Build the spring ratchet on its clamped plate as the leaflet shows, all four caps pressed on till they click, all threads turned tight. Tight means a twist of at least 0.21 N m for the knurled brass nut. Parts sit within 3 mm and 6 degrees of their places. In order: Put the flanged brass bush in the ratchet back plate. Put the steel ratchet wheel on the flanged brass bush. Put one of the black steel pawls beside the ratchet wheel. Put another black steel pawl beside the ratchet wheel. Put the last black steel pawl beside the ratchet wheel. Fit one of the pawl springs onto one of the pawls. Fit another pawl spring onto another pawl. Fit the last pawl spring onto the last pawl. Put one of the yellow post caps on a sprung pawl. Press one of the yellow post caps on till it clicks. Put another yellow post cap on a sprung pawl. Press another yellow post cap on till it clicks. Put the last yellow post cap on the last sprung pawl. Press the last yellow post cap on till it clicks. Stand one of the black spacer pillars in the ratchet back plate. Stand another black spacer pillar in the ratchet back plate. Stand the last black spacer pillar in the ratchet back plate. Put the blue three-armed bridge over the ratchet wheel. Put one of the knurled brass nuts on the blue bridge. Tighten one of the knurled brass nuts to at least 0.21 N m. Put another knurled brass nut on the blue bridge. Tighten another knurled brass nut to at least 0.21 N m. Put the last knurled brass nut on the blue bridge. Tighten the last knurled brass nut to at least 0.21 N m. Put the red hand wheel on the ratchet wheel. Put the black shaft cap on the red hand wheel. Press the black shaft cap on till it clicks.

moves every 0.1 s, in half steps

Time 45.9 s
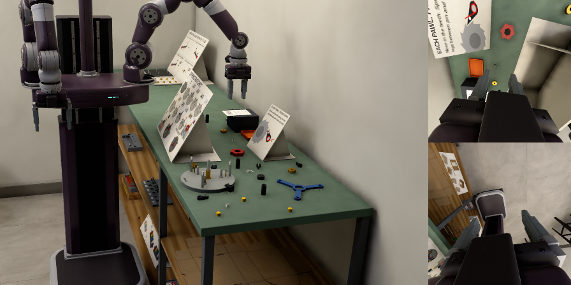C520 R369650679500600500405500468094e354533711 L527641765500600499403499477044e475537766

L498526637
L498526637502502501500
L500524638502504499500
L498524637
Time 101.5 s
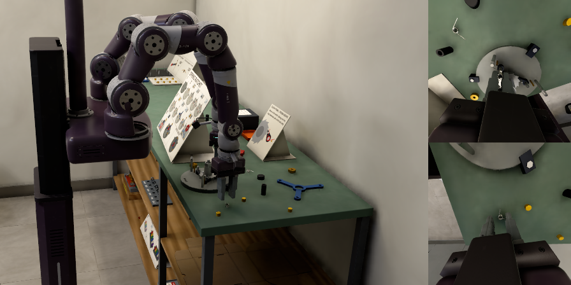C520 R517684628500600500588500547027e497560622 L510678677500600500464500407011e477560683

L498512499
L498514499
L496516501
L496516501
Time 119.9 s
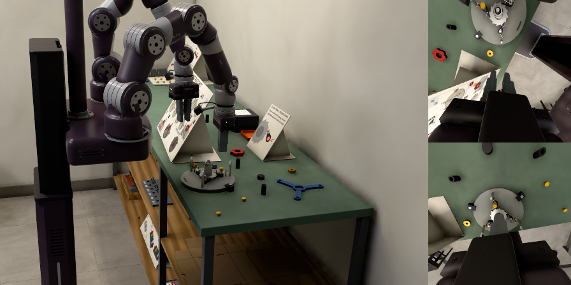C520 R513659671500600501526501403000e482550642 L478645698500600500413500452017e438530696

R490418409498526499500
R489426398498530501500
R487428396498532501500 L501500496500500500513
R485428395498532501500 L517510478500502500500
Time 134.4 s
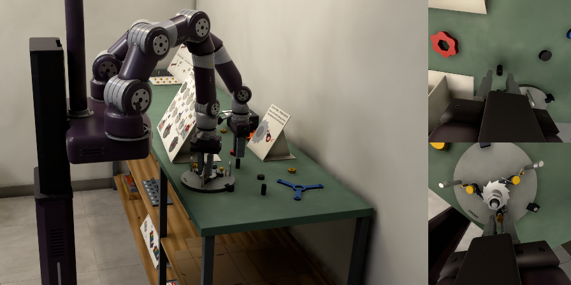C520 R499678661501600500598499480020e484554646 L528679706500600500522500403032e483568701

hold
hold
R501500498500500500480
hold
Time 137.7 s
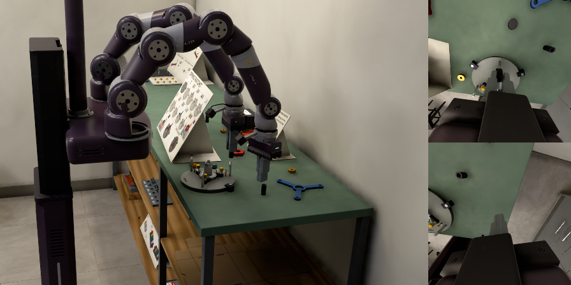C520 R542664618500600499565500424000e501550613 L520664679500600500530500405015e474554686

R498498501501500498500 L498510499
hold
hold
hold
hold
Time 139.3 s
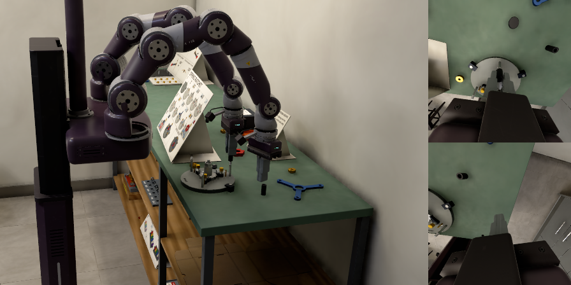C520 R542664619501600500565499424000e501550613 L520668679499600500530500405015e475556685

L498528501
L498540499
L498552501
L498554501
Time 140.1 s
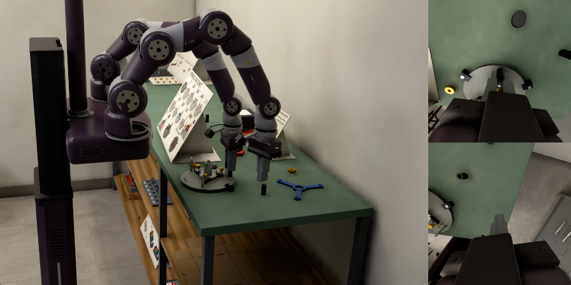C520 R542663619501600500565499424000e501550613 L520682679500600500530500405015e480566685

hold
R498498501
L498500501502500501510
L498500501502500501507
L498496501
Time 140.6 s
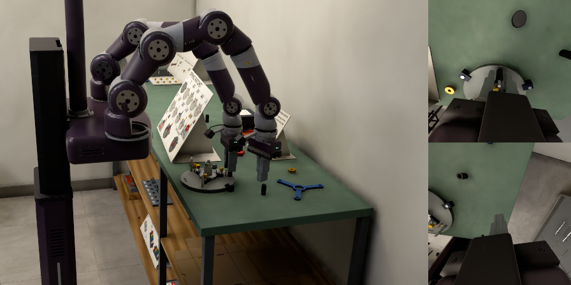C520 R542664619500600500565499424000e501550613 L519682679499600501530501405022e481567684

L498472501
R498498506502498501532 L495444503
R502504528500492500500 L492422519500494500500
R508514557500486500500 L486418540500488500500
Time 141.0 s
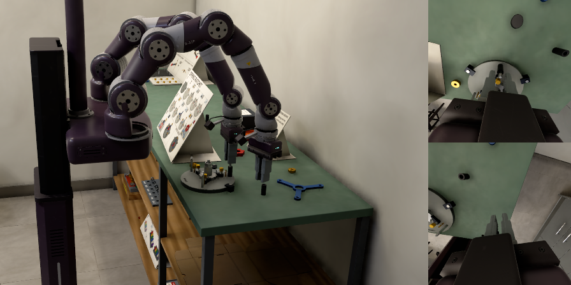C520 R543664621500600500567500426028e501551614 L519673680500600501532501405022e477559686

R513524588500478500500 L479442571500482500500
R516528607500472500500 L474470593500476500500
R517530611500470500500 L476486587500478500500
R517530605500472500500 L481490563500484500500
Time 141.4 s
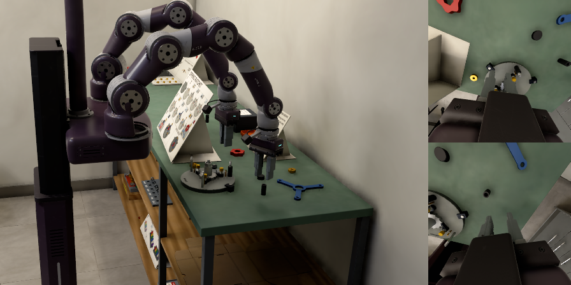C520 R546670641500600499579500439032e505558626 L515664696500600500545500411022e472551695

R511534574502480501500 L488494534502490501500
R504534541502490499500
R502528515502496499500 L498498499
R499518504
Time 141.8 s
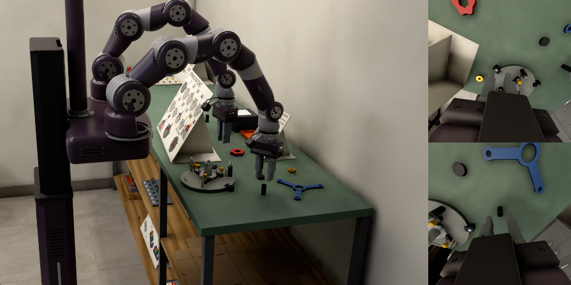C520 R548677651499600499585500447032e507566633 L514664700500600501549500413022e471551697

R499508502
hold
hold
hold
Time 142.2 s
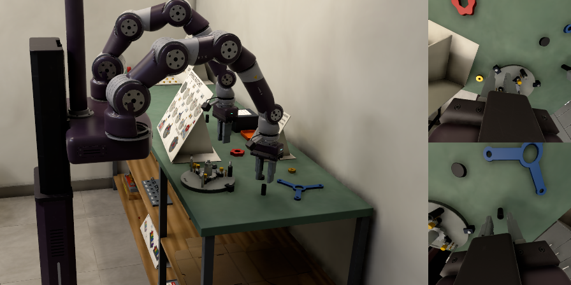C520 R548678652499600500585500447032e507567633 L514664700500600501549501413022e471551697

hold
hold
R499498498
hold
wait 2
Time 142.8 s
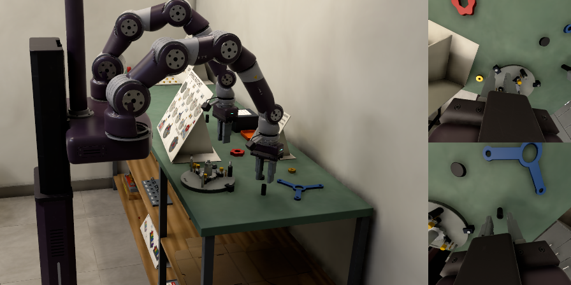C520 R548678651499600500585500447032e507567633 L514664700500600501549501413022e471551697

R497514497 L498458499498508499500
R497528497501500498500 L498420499498516499500
R497530497 L498404499498520499500
R496520499 L496416501500518500500
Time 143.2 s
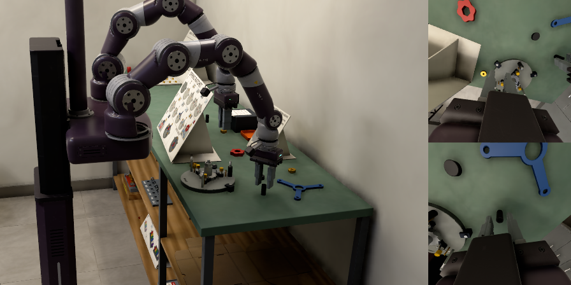C520 R548683651500600500585500447032e508570633 L514649700501600500539499408022e465543697

R498510499 L498446501
hold
hold
hold
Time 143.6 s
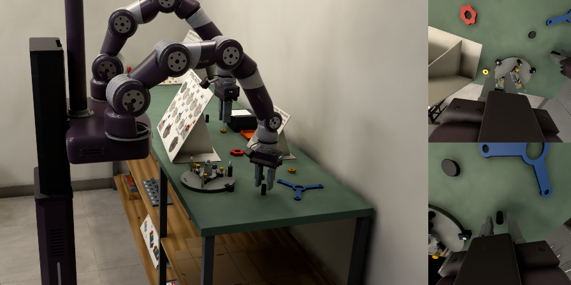C520 R548684651500600500585500447032e509571634 L514645700500600500536500407022e462540697

L498498499
R496498499500500500479
hold
hold
hold
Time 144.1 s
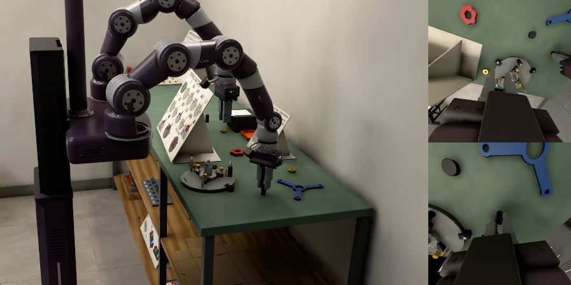C520 R548684651500600500585500447015e509571634 L514645700500600500537500407022e462540697

R500486500500500500494
R500464500
R498440499
R496420501
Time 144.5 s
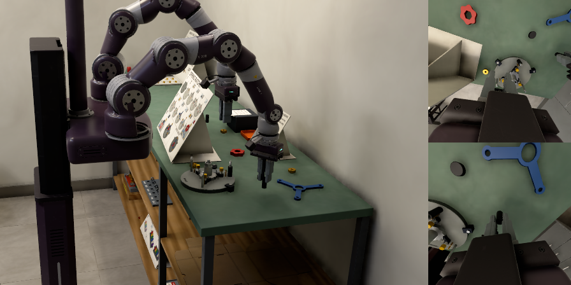C520 R548676651500600500585500447015e507566633 L514645700500600500537500407022e462540697

R498420501
R498434499
R498458499
R500480500
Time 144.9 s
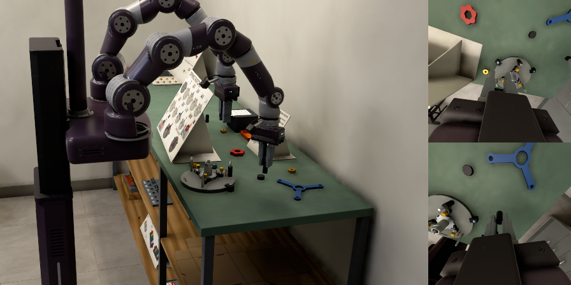C520 R548664651500600500585500447015e503557631 L514645700500600500537500407022e462540697

hold
hold
hold
B499502498
B495507490
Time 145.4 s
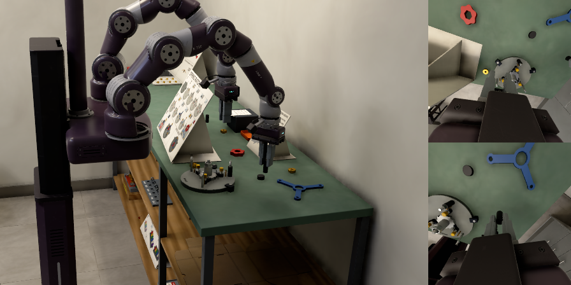C520 R548664651500600500585500447015e503557631 L514645700500600500536500407022e462540697

B490516479
B485525468
B480533458
B476540449
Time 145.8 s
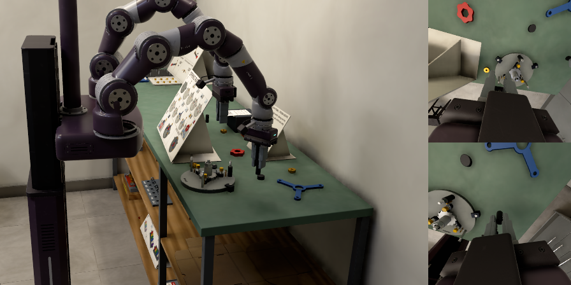C520 R540664646500600500580500440015e493557631 L510645698500600500528500404022e458540700

B472547440
B470553433
B467557428
B466560424
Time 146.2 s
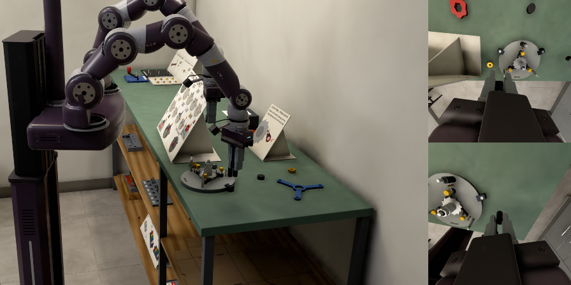C520 R520664640500600500567500426015e471557633 L500645696500600500510500401022e450540708

B465562422
B465563421
B465562422
B467560424
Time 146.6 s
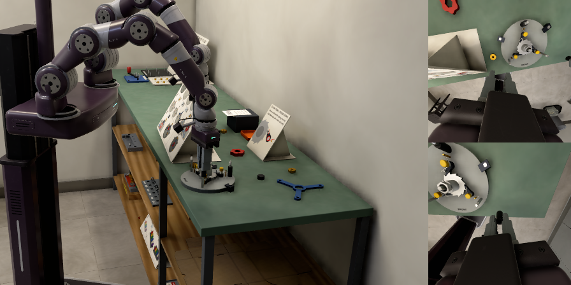C520 R495664638500600500549500413015e446557642 L489645697500600500487500401022e442540720

B469556429
B471551435
B473545442
B477538451
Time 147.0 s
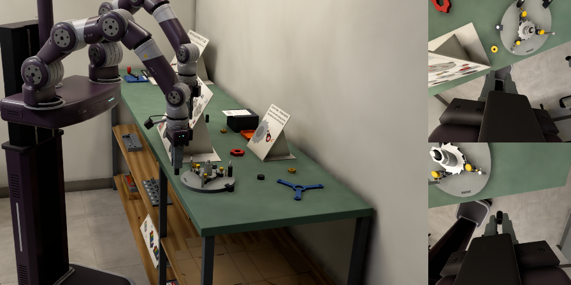C520 R475664640500600500531500405015e427557653 L480645700500600500469500405022e438540730

B481531460
B486523471
B491514482
hold
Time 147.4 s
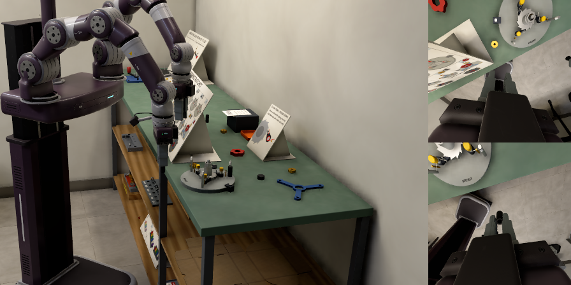C520 R465663643500600500523500403015e419557660 L475645702500600499460499408022e437540736

hold
hold
hold
R496496505
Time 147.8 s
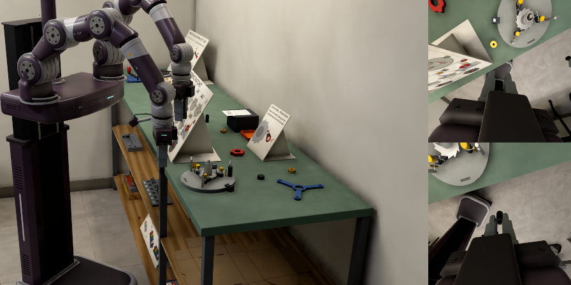C520 R465664642500600500522500403015e419557660 L475645700500600500460500408022e436540736

hold
hold
hold
R500498504500502500500 L500496504500498500510
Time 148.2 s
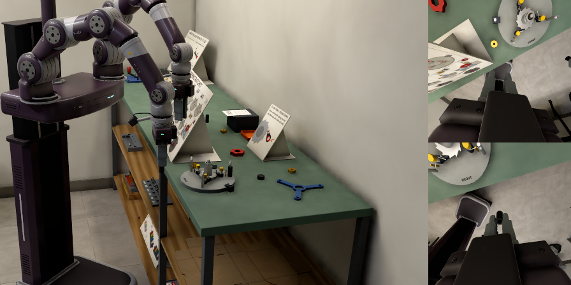C520 R464664643500600500522500403015e418557660 L475645701500600499460500408022e436540736

R512496527500512500500 L505484531499488498500
R525494555500524500500 L514468563500474496500
R540492583500536500500 L523454592499462494500
R549492603500544500500 L528446610499454494500
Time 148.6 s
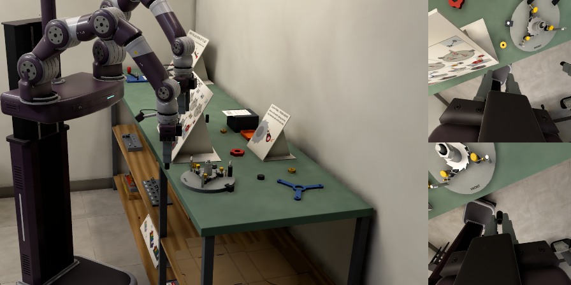C520 R469663652500600500507500400015e421558666 L478639712503600499475500403032e434535744

R554492609500548500500 L530442618499450494500
R554494609502550499500 L531442620501448493500
R553492606502548499500 L531442620502450492500
R549494599502546499500 L529444621503452494500
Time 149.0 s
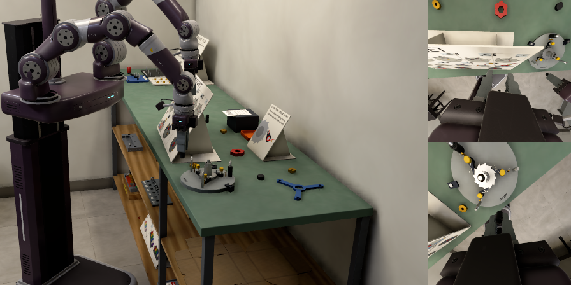C520 R479662672499600500476499403015e426562679 L484629733507600499506499400032e428529757

R536500576502536499500 L528450624503458494500
R523510551502522499500 L527458626504468495500
R511514524502510499500 L524470628504480495500
R503514505 L522482629
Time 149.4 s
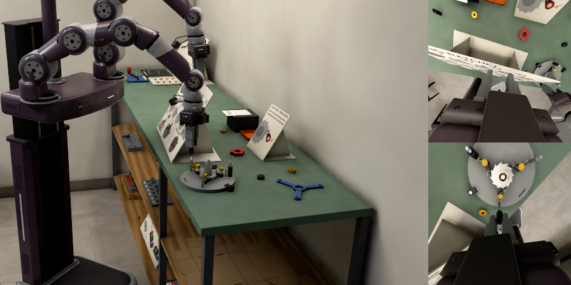C520 R486663686499600500456500410015e430567685 L490620758510599502532499405032e424526766

R499508498 L520498630504506498500
L518512631503518501500
L515526628504532503500
L511538626505544504500
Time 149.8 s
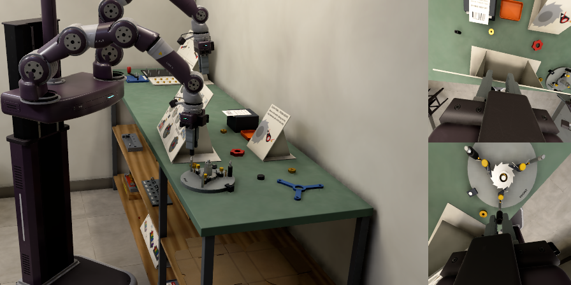C520 R487665686500600500455500411015e430568685 L494622788510599501522499403032e430528774

L507550623503554505500
L506556620503562505500
L505562618503568505500
L505564615506568506500
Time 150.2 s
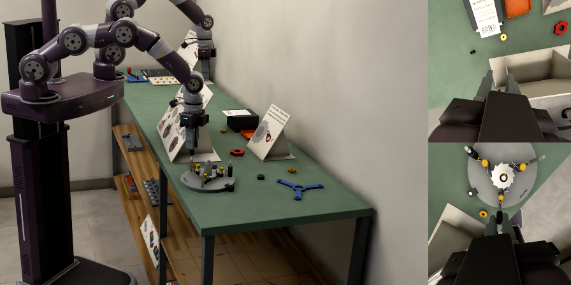C520 R487665686500600500455500411015e430567685 L496632810507600498486499401032e441536788

L504568614506566506500
L504572609507564505500
L503584598506560503500
L503596585506550503500
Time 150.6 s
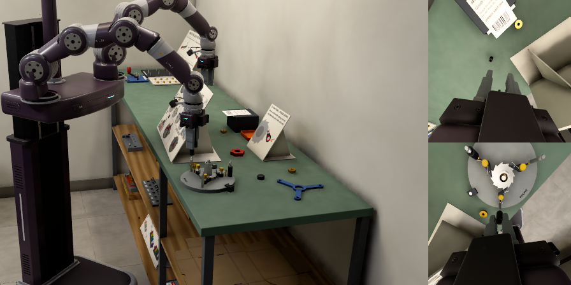C520 R487665686500600500455500411015e430567685 L497649835501600498439499421032e450551803

L499612557505534502500
L498618530504518500500
L499602510
L499578503
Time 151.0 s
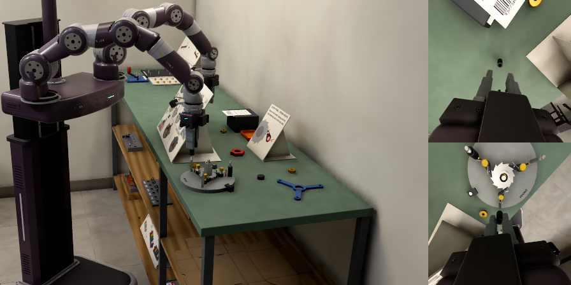C520 R487665686500600500455500411015e430567685 L497672843499600499427499431032e456567811

L498548501
L497526499502502499500
hold
hold
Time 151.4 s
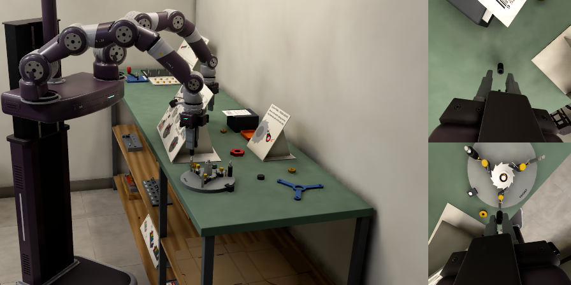C520 R487665686500600500455500411015e430567685 L498679843500600500427500432032e458572812

L497498499
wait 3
R496498497 L496496497
L495496496
hold
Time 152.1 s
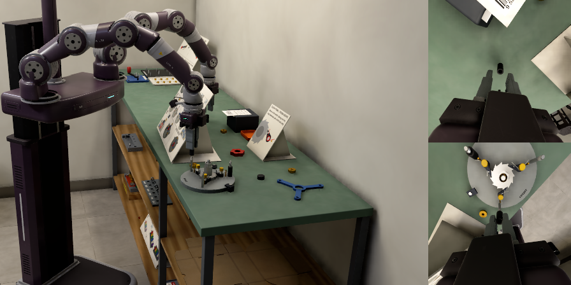C520 R487665686500600500455500411015e430567685 L497679843500600500427500432032e458572812

hold
hold
R497504499499500498500
R497510499
R497516499
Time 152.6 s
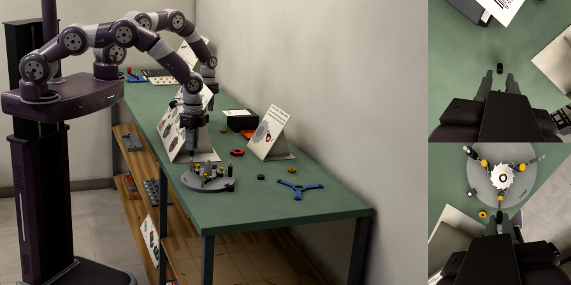C520 R487665686500600500455500411015e430568685 L497679842500600500427500432032e458572812

R497520499
R497532499
R497544499
R497548499
